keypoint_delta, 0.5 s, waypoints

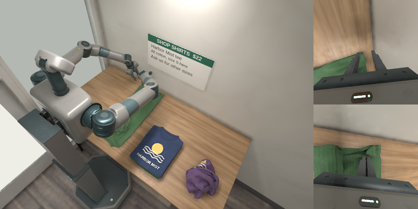R 20 1273 1158, 36 93 10, 76 -23 -61, 3. L -145 1209 1300, 25 95 20, 54 -31 79, 45. Base. Camera 1319, 3 78 63, 100 -4 0

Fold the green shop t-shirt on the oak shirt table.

R504516499493501505506497495 L500500500500500500500500500 B500500500
